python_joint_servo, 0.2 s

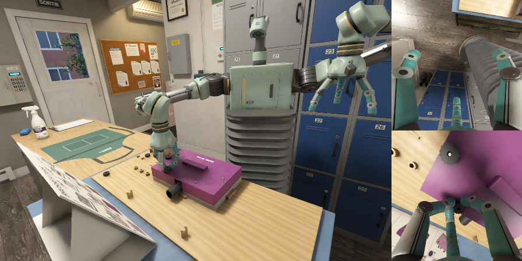R joints 71 60 -66 107 -140 124 109, 457 -351 91, -1 0 -100, 31 95 0, 13, tips 0 -12 145, 14 9 146, -11 -10 139. L joints 127 52 -97 127 -97 115 -41, 342 222 288, 0 0 -100, 21 -98 0, 142, tips 0 82 147, 71 -41 147, -71 -41 147. Torso joints 368. Base. Camera 1006 -71 445, -91 -26 -34, -25 97 -7
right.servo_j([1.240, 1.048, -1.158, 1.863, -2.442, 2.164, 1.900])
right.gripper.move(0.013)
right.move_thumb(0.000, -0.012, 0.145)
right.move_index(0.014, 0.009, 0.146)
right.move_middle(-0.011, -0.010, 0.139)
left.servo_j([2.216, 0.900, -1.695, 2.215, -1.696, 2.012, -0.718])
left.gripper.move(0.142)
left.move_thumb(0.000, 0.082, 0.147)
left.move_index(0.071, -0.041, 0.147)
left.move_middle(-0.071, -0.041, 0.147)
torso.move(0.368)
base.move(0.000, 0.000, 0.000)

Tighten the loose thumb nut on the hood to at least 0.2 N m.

right.servo_j([1.244, 1.039, -1.162, 1.851, -2.445, 2.165, 1.896])
right.gripper.move(0.000)
right.move_thumb(0.000, 0.000, 0.138)
right.move_index(-0.008, 0.002, 0.133)
right.move_middle(0.003, -0.001, 0.135)
left.servo_j([2.213, 0.902, -1.700, 2.209, -1.699, 2.011, -0.726])
